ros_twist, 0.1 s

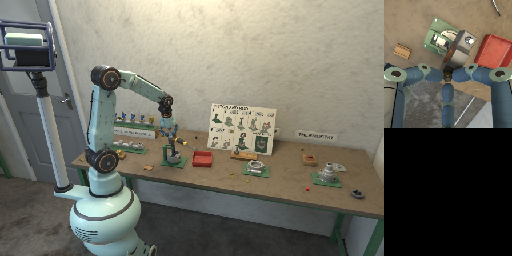R 361 -199 204, 15 0 -99, -6 -100 -1, 16, tips 0 -16 132, 14 8 132, -14 8 133. Base. Camera -882 -702 996, 84 25 -49, 27 -96 -3

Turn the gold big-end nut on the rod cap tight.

twist: {linear: {x: 0.000, y: 0.000, z: 0.000}, angular: {x: 0.01, y: -0.28, z: 0.01}}
gripper: {position: 0.017}
thumb: {thumb_x: 0.000, thumb_y: 0.000, thumb_z: 0.000}
index: {index_x: 0.000, index_y: 0.000, index_z: 0.000}
middle: {middle_x: 0.000, middle_y: 0.000, middle_z: 0.000}
cmd_vel: {linear: {x: 0.000, y: 0.000}, angular: {z: 0.00}}
